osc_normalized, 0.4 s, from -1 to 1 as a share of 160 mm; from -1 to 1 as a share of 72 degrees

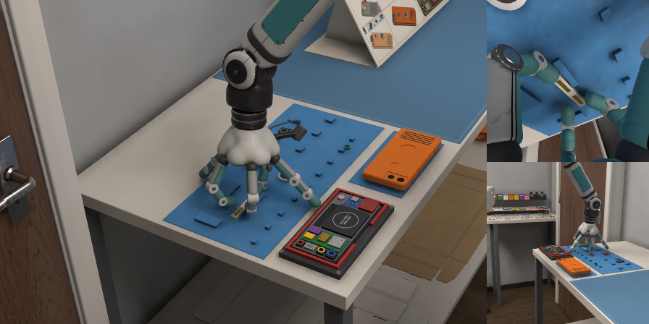R 613 284 7, -7 18 -98, -25 95 19, 42, tips 0 -29 133, 113 -37 129, 17 23 132, -17 23 132, -113 -37 129. Base. Camera -211 1068 874, 60 -57 -57, -72 -69 -6

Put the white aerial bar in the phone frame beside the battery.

[-0.006, 0.049, -0.004, 0.000, 0.000, 0.000, 0.46, 0.000, 0.000, 0.000, 0.000, 0.000, 0.000, 0.000, 0.000, 0.000, 0.000, 0.000, 0.000, 0.000, 0.000, 0.000, 0.000, 0.000, 0.000]
